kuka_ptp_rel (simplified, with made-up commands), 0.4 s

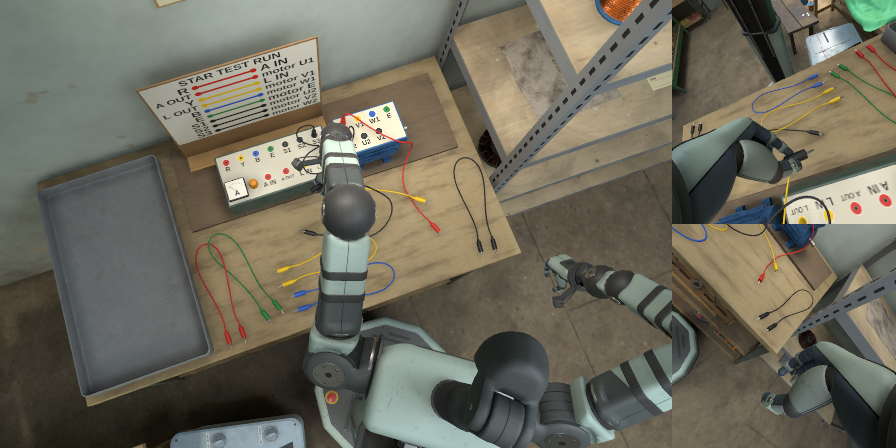R joints 143 35 5 129 16 1 -54, 383 -256 971, -29 -16 -94, 81 49 -33, 17, tips 13 19 104, 12 60 105, 6 36 62, -8 34 55. L joints 135 5 -16 95 -6 -56 -132, 448 355 1037, 7 52 -85, 55 69 47, 1, tips 14 -31 105, 13 -51 106, 5 -38 52, -9 -36 46. Torso joints 813. Base. Camera 79 207 2268, 23 6 -97, 26 -97 0

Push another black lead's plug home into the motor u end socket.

L: PTP_REL {A1 8.86, A2 4.99, A3 3.32, A4 0.43, A5 0.11, A6 3.20, A7 9.81}
L: GRIP(0.0)
